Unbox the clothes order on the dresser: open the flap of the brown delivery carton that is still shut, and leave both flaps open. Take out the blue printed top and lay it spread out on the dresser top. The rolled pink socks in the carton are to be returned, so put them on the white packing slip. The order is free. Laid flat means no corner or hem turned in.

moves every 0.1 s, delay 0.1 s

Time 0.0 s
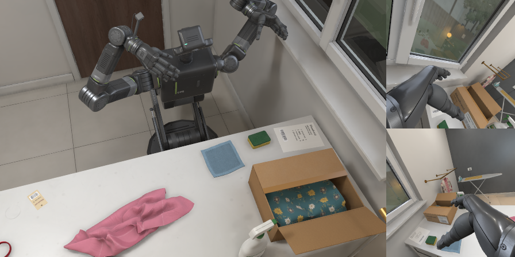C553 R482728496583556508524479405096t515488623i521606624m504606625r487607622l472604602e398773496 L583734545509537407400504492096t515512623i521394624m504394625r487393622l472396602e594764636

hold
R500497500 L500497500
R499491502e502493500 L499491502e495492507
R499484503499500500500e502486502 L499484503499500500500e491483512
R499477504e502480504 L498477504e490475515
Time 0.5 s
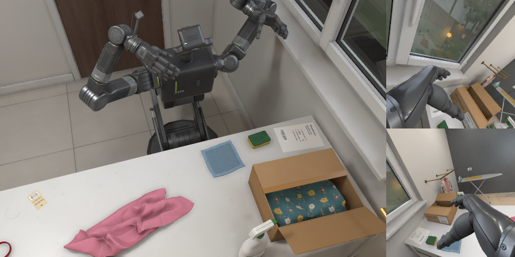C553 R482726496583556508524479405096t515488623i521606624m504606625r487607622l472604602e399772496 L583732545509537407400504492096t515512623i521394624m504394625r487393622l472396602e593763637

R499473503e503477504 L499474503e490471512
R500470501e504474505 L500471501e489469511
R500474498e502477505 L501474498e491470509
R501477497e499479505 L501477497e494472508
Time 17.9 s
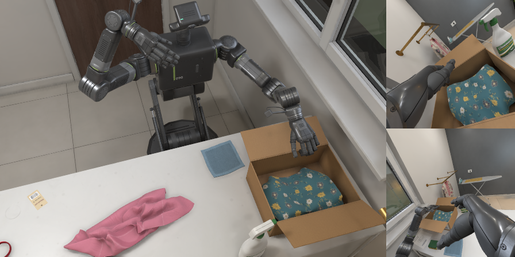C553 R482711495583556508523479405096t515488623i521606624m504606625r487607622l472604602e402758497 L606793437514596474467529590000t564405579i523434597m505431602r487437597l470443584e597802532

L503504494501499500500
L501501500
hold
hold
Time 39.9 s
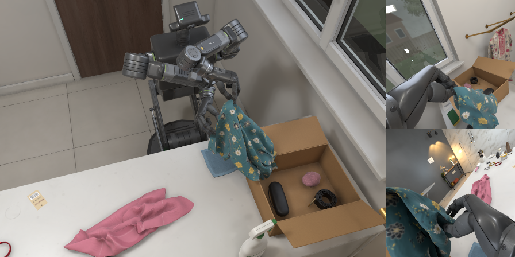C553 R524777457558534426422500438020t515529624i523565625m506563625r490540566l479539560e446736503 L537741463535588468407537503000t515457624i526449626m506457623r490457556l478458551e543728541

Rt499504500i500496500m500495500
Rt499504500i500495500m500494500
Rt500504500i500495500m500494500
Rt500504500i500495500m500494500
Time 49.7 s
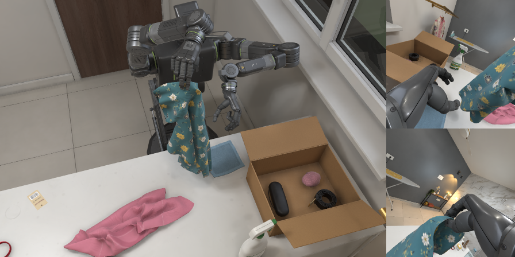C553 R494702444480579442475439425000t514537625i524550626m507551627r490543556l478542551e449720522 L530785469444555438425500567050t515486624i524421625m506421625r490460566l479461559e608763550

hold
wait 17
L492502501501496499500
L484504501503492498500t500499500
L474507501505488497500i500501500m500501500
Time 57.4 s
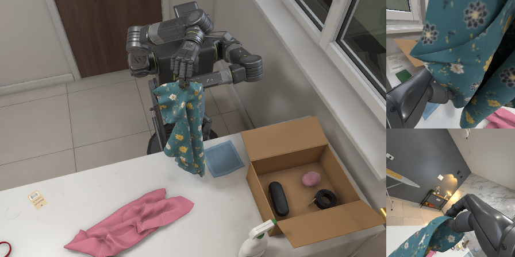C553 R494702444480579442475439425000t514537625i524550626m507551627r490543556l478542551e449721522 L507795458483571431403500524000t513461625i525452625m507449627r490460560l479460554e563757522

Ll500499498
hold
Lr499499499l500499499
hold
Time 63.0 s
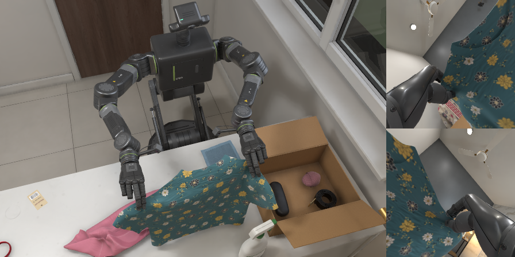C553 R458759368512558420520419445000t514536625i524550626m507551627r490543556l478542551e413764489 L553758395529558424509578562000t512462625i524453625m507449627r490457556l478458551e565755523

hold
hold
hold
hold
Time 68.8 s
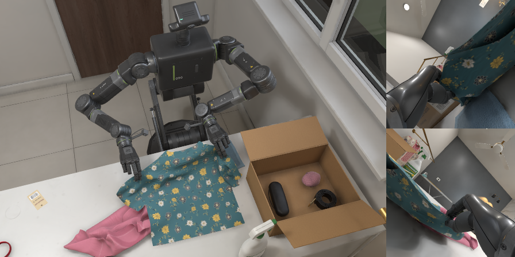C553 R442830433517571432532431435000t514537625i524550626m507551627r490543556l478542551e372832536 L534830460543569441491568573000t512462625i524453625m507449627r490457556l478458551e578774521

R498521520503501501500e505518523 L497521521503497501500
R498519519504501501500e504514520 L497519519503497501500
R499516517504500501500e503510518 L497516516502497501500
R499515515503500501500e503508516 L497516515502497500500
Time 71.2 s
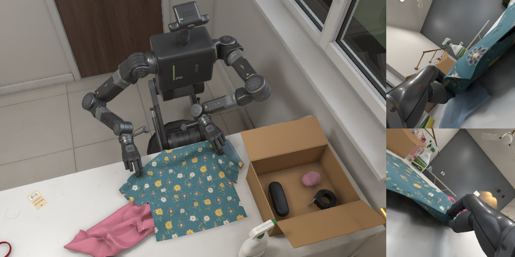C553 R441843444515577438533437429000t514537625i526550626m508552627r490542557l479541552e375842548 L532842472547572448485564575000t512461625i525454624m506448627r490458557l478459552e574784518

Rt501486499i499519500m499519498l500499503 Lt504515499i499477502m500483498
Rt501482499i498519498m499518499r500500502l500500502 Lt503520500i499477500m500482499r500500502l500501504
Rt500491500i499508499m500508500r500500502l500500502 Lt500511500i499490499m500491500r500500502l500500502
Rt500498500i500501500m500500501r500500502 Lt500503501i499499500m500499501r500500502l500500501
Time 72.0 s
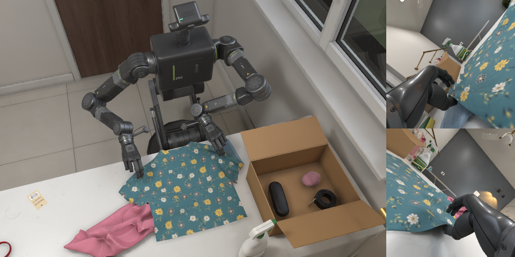C553 R440842444515577438533437429031t515524624i524570625m506570625r490541566l478539559e375841548 L532842472547572448485564575031t515475624i523429625m506429625r490460566l478461559e574783518

R481493520 L506493526t500502500e499485501
R480490521t500498500i500503500m500502500 L506489527t500504500i500497500m500498500e490470500
R480482520i500502500m500502500 L506478522501500501500m500498500e494464505
R481468517t500497500i500503500m500503500e485478518 L504464515502500501500e505462511
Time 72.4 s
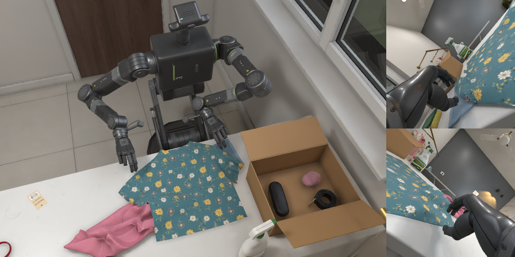C553 R433840452515577438533437429034t515522624i524572625m506571625r490540566l478540559e370836557 L535839481546572448485564575035t515478624i524428625m506428625r490460566l479461559e574778519

R485455513t500496500i500503500m500504500e485474506 L502453506503500502500t500503500i500497500m500497500e513462516
R490448509500501501500t500497500m500503500e485473496 L501449500504500502500i500498500e514461520
R492441506t500496500i500504500m500504500e487471490 L500444496503500502500t500505500i500496500m500495500e508448526
R492444505m500502500 L499448497503501502500t500502500i500498500m500498500e500443531
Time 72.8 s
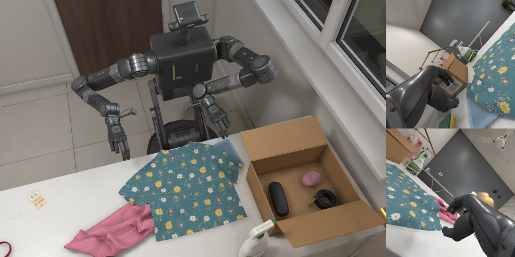C553 R427824456514577438533437429041t515519624i524575625m506575625r490540566l478540559e363825560 L535823484545575451483561577040t515481624i524425625m506425625r490460566l479461559e577762525

R493453505t500496500i500504500m500503500 L498456498t500504500i500496500m500496500e499453528
R495465504 L499467499501500501500
R498480502m500502500 L501482499501500501500m500498500
hold
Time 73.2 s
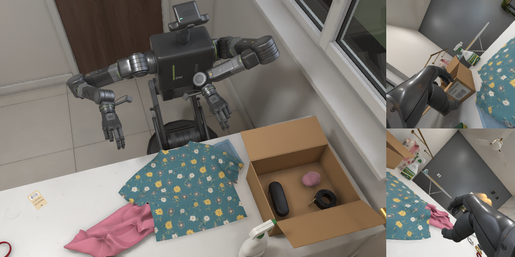C553 R424806459514577438533437429048t515515624i524579625m506578625r490540566l478540559e361818556 L534805483543577452483559579049t515485624i524421625m506421625r490460566l479461559e578744535

hold
L501500500
hold
hold
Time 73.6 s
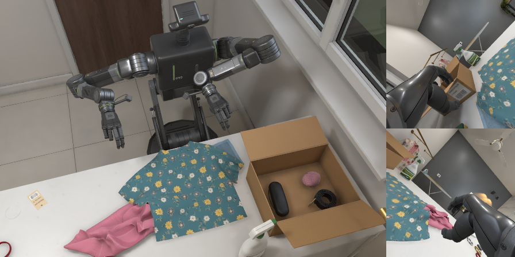C553 R424804458514577438532437429050t515514624i524579625m506579625r490540566l478540559e360817556 L534804483542577453483558580050t515486624i524421625m506421625r490460566l479461559e579744536

L511493498501499499500t500501500i500499500m500499500
L522485495502499498500t500502500i500498500m500498500
L534475492502498497500t500504500i500496500m500497500
L541472490503498496500t500502500i500498500e528491532
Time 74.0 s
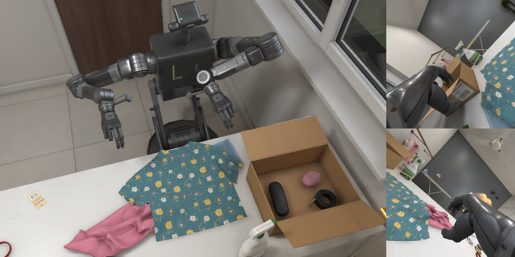C553 R424804458514577438532437429050t515514624i524579625m506579625r490540566l478540559e360817556 L538801482544577454483557580052t515487624i524420625m506420625r490460566l479461559e583743539

L545471487504497496500t500504500i500496500m500496500e527493533
L547474485504497497500t500502500i500498500m500497500e526498530
L548481481504497498500t500504500i500496500m500496500e525504524
L551487478504496500500i500498500m500498500e522508519
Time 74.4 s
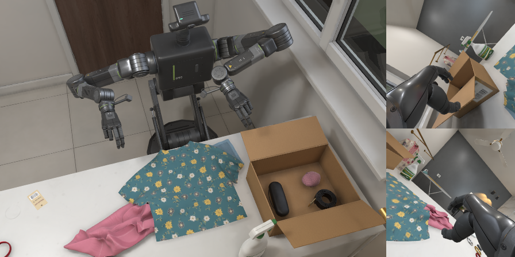C553 R424804458514577438532437429050t515514624i524579625m506579625r490540566l478540559e360817556 L558789476550577461482553583060t515491624i524416625m506415625r490460566l479461559e594741552

L551495474505496501500t500503500i500497500m500497500e518512512
L550500472505496502500t500503500e515513507
L549505471505496503500i500498500e512514502
L548508471505496504500i500498500m500498500e509514498
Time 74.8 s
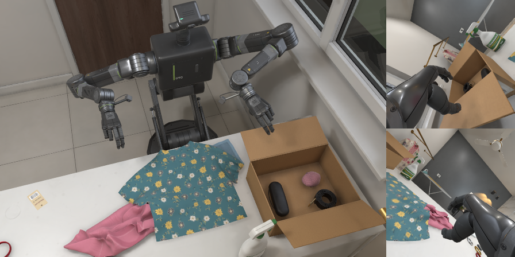C553 R424804458514577438532437429050t515514624i524579625m506579625r490540566l478540559e360817556 L578788465550581469477547585067t514494625i524412625m506412625r490460566l479461559e602745557

L547510470505496504500m500499500e506514494
L547510470504497504500t501501500m500499500e503513490
L547510470504496504500i500499500m500499500
L547511470505496504500t500502500i500499500
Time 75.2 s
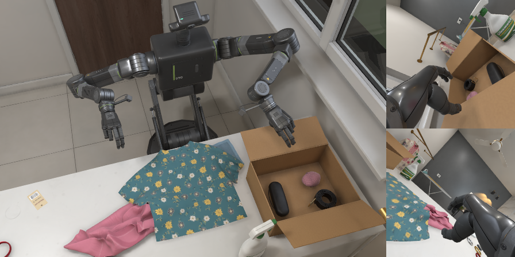C553 R424804458514577438532437429050t515514624i524579625m506579625r490540566l478540559e360817556 L597792453547585478470539587070t515495625i524411626m506411625r490460566l479461559e605750555

L546512469505496504500m500499500
L546512470505496504500i500499500m500499500
L545515472506496504500t500501500m500499500
L545521475507495504500
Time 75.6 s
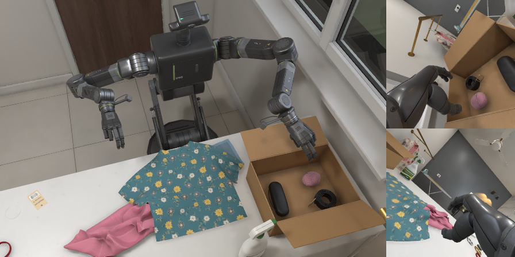C553 R424804458514577438532437429050t515514624i524579625m506579625r490540566l478540559e360817556 L615797441543589488462530588072t515497625i524410626m506410625r490460566l479461559e603757547

L539530483508494505500e482523468
L532537492510493506500
L522534499509494505500
L514527502507495503500
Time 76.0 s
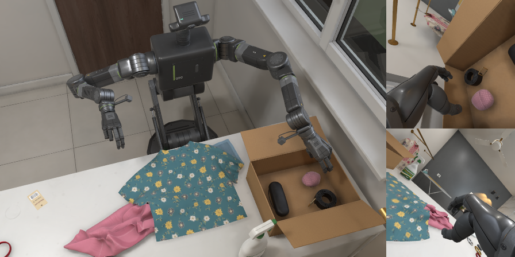C553 R424804458514577438532437429050t515514624i524579625m506579625r490540566l478540559e360817556 L630809435537593504453515587073t515497625i524409626m506409625r490460566l479461559e596766535

L507515502
L501505502501499501500
hold
L500499501500500500500
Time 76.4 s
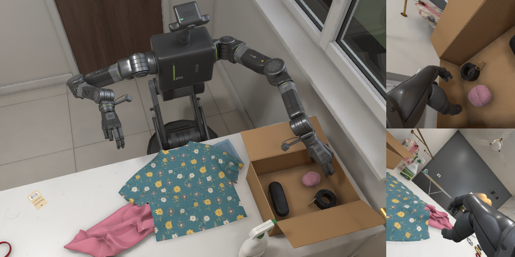C553 R424804458514577438532437429050t515514624i524579625m506579625r490540566l478540559e360817556 L633815436534593509450510586073t515497625i524409626m506409625r490460566l479461559e593772531

L501499501
L500506500501500500500t500501500i500499500m500499500
L500518500502499501500
L500531500503499502500t500502500i500498500m500498500
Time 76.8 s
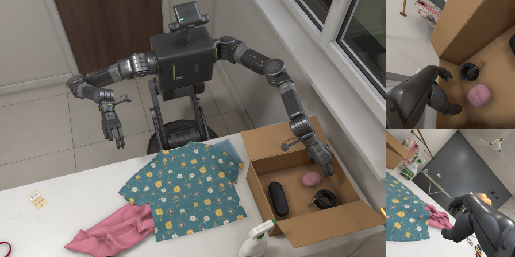C553 R424804458514577438532437429050t515514624i524579625m506579625r490540566l478540559e360817556 L633817436534593510450509586074t515498625i524409626m506409625r490460566l479461559e593772531

L500538500503498502500
L500538500503498502500
L500534500i500499500m500499500
L500528500501500501500
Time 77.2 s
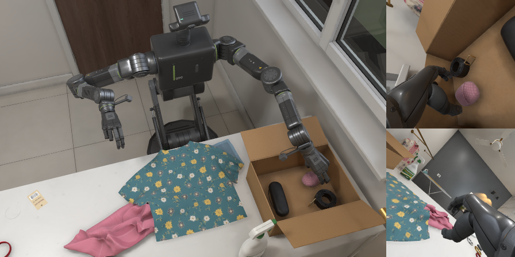C553 R424804458514577438532437429050t515514624i524579625m506579625r490540566l478540559e360817556 L632830436532594515448504585077t515499625i524407626m506407625r490460566l479461559e590781527

L501524501
L501517501
L500508501
hold
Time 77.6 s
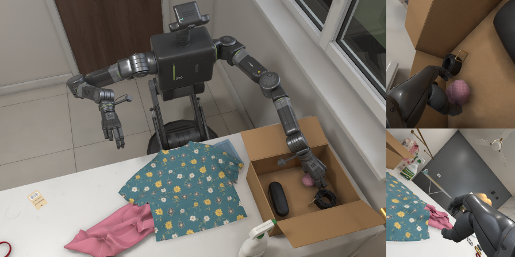C553 R424804458514577438532437429050t515514624i524579625m506579625r490540566l478540559e360817556 L632841435531594516448503585078t515500625i524407626m507407625r490460566l479461559e589787526

hold
Lt500495500i500505500m500506500
L501499501t500490500i500510500m500511500
Lt500489500i500511500m500512500
Lt500489500i500511500m500512500
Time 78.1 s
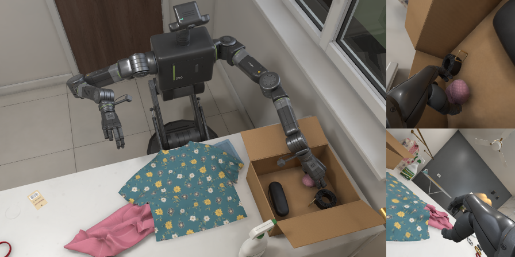C553 R424804458514577438532437429050t515514624i524579625m506579625r490540566l478540559e360817556 L632841435531594516448503585072t515497625i524410626m506410625r490460566l479461559e589787526

Lt500490500i500511500m500512500
Lt500490500i500512500m500512500
Lt500490500i500513500m500512500
Lt500502499i500514499m500513499
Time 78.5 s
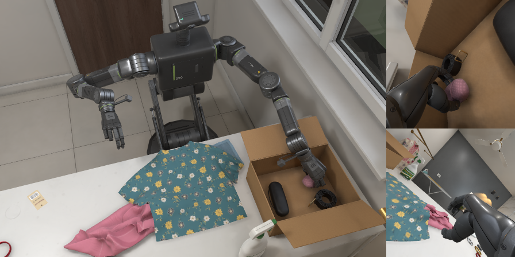C553 R424804458514577438532437429050t515514624i524579625m506579625r490540566l478540559e360817556 L632841435531594516448503585046t515486625i524424626m507426626r490460566l479461559e589787525

Lt501497499i499504499m500503499
Lt501488498i499505498m499504498r500499498l500500499
Lt501479498i499506498m499505497r500500497l501500497
Lt501480497i499508498m499507497r500500497
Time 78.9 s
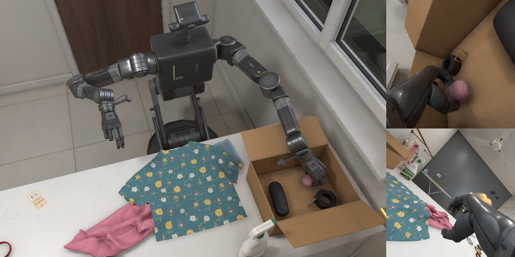C553 R424804458514577438532437429050t515514624i524579625m506579625r490540566l478540559e360817556 L632841435531594516448503585041t515487624i524431626m506432626r490460566l478461559e589787525

Lm500507498r500500497l501499497
Lt501486497i499508498m500507498r500500497
Lt501487498r500500497l500500498
Lt501487498i499508498m500506498r500500497l500500498
Lm500506498l500500498
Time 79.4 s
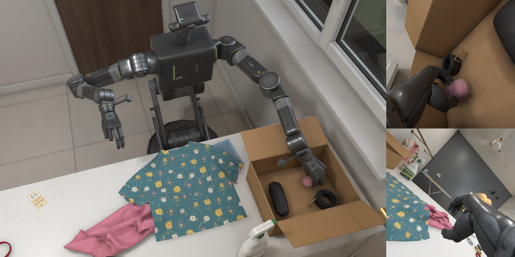C553 R424804458514577438532437429050t515514624i524579625m506579625r490540566l478540559e360817556 L632841435531594516448503585028t515478624i524434625m506435625r490460560l479460555e589787525

L500497501t501487497i499508498m500507498r500499497l500499498
L500488501500499501500l500499498
L500477500
L500465500499500500500t501487497m499506498r499499499l500499499e498481501
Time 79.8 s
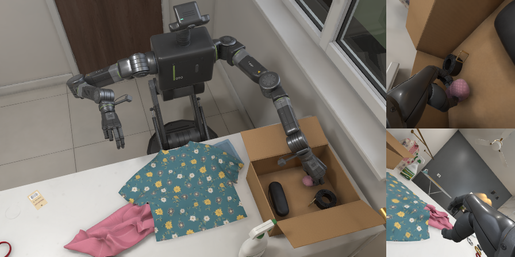C553 R424804458514577438532437429050t515514624i524579625m506579625r490540566l478540559e360817556 L632838435530594516447503585025t515477624i523436625m507437624r490459557l479459552e589786525

L500458502498501498500e504472507
L501452504496501497500i499508499r500499499e511470512
L500450506495501497500m500506498r500498499e513470516
L498450512493499495500
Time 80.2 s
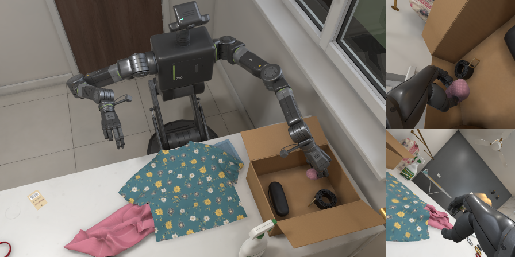C553 R424804458514577438532437429050t515514624i524579625m506579625r490540566l478540559e360817556 L632821435533594512448507585025t515476624i523436625m506437625r490458556l478458551e590777528

L496452518492496493500t501486498m500507498
L494457526491492491500i499508498
L492462533491490490500t501486497m500507498
L490467539491489489500t501485496i499509497m500508497e519479533
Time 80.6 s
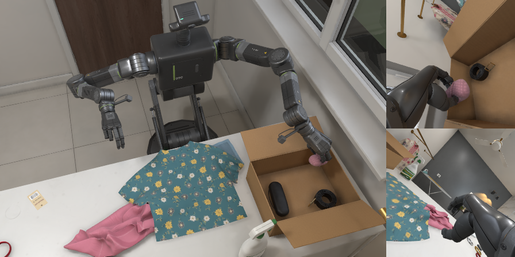C553 R424804458514577438532437429050t515514624i524579625m506579625r490540566l478540559e360817556 L631803443542591504444523580023t515476624i523437626m506438625r490457556l478458551e598763538

L490471543491488490500e517483532
L490476547492489492500e516485533
L490481551493491493500e515486534
L489487553495493494500e518496534
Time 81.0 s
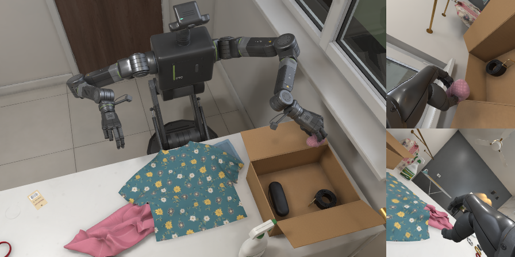C553 R424804458514577438532437429050t515514624i524579625m506579625r490540566l478540559e360817556 L627793457553585500438538568021t515475624i523438625m507439625r490457556l478458551e605755552

L489491554497494496500e520504534
L490492554498495497500e518505534
L490493554498496497500e515504534
L490496554498496497500e513504534
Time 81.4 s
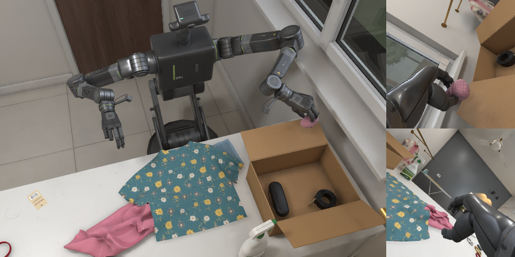C553 R424804458514577438532437429050t515514624i524579625m506579625r490540566l478540559e360817556 L623788481559581498436548559021t515475624i523438625m507439625r490457556l478458551e613755566

L491500554498495497500e512506533
L496510552498495497500e512511531
L501521546499495497500
L508533534499496497500
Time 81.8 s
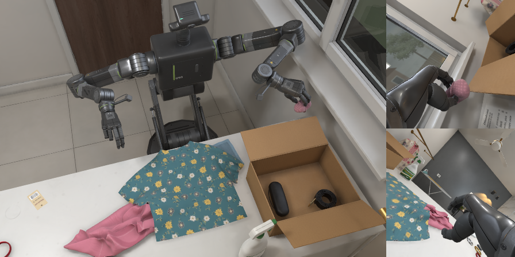C553 R424804458514577438532437429050t515514624i524579625m506579625r490540566l478540559e360817556 L620789503563578498435554553021t515475624i523438625m507439625r490457556l478458551e619758580

L513542521499496497500
L513540511499497498500
L510529506500498499500e504512503
L505515503e501504501
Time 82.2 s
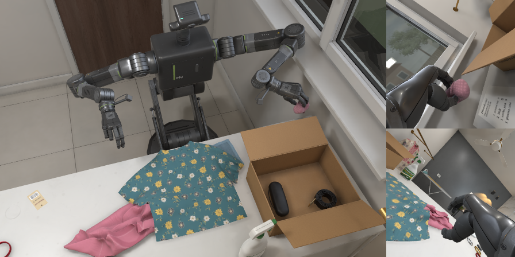C553 R424804459514577438532437429050t515514624i524579625m506579625r490540566l478540559e360817556 L624802511566575499435558549021t515475624i523438625m507439625r490457556l478458551e623767586

L502505501500499500500
hold
hold
hold
hold
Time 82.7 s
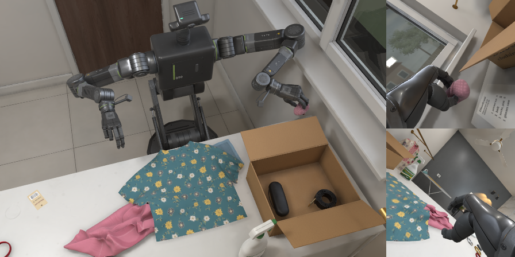C553 R424804458514577438532437429050t515514624i524579625m506579625r490540566l478540559e360817556 L625806511566575499434558548021t515475624i523438625m507439625r490457556l478458551e623768586

hold
L500500499
hold
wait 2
L497510500501498501500
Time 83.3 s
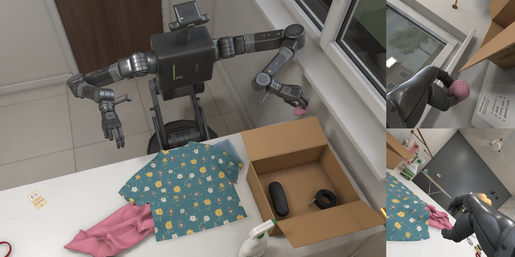C553 R424804458514577438532437429050t515514624i524579625m506579625r490540566l478540559e360817556 L625806511566575499434558548021t515475624i523438625m507439625r490457556l478458551e623768586

L492521501501496502500
L487533501502494503500
L485540501503492504500e495504467
L487544499503491505500e493505464
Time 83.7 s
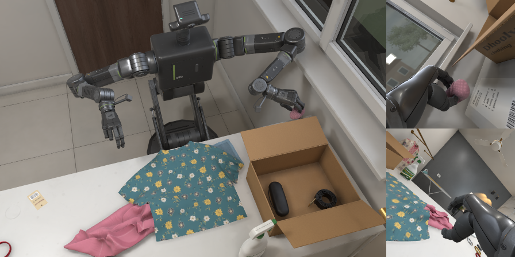C553 R424804459514577438532437429050t515514624i524579625m506579625r490540566l478540559e360817556 L622816512564577505430555545021t515475624i523438625m507439625r490457556l478458551e623769580

L491544496502491505500e492506465
L500537489502494504500
L509528482501496502500
L515520478
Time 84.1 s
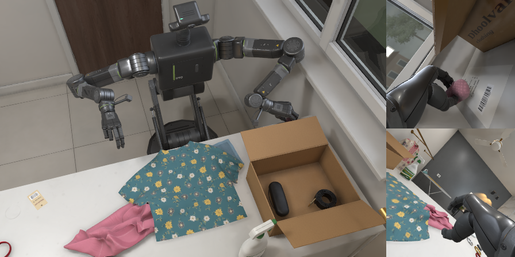C553 R424804458514577438532437429050t515514624i524579625m506579625r490540566l478540559e360817556 L619833509558580514422549539021t515475624i523438625m507439625r490457556l478458551e619771566

L517516479
L513514485500501501500
L509514491
L504509496
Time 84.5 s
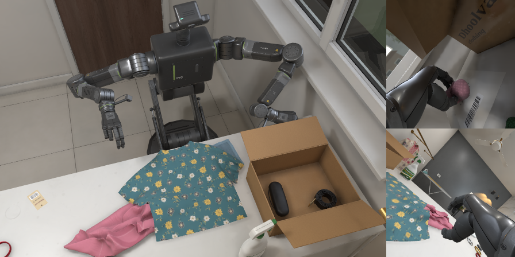C553 R424804458514577438532437429050t515514624i524579625m506579625r490540566l478540559e360817556 L625840502557581515422549539021t515475624i523438625m507439625r490457556l478458551e618775561

Le499499498
hold
L500499501
hold
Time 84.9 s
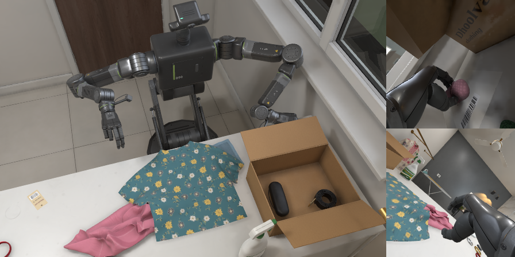C553 R424804458514577438532437429050t515514624i524579625m506579625r490540566l478540559e360817556 L625841501557581514422549539021t515475624i523438625m507439625r490457556l478458551e618776560

Lt501489498i500505499m499504499r500500501
Lt500501500i501493501m500491501r500501502l501501503
Lt500515501i500479501m500478501r500501505l501503505
Lt500518500i500477499m500476499r500502505l500502504
Lt501515499i499482498m499481498
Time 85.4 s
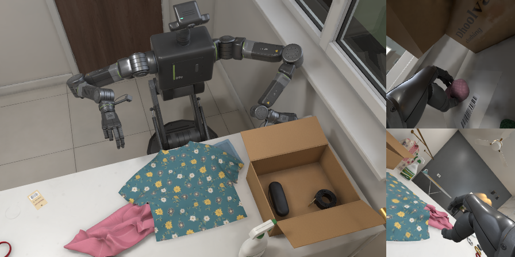C553 R424804458514577438532437429050t515514624i524579625m506579625r490540566l478540559e360817556 L625841501557581514422549539040t514482625i524427627m507427627r490458559l479460554e618776560

Li500491499m500491499r500500502l500500502
Lt500502500i500498500m500498500r500500502
Li500501500m500502500r500500502
Li500502500r500500502l501500502
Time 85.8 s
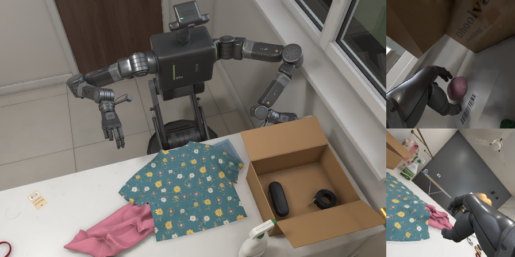C553 R424804458514577438532437429050t515514624i524579625m506579625r490540566l478540559e360817556 L625841501557581514422549539071t515496624i524410625m506410625r490459563l478461557e618776560

Lm500501500r500500502
L498494502
L494484506r500501501l500500501
L491475511r500501501
L489470517498501500500e505487519
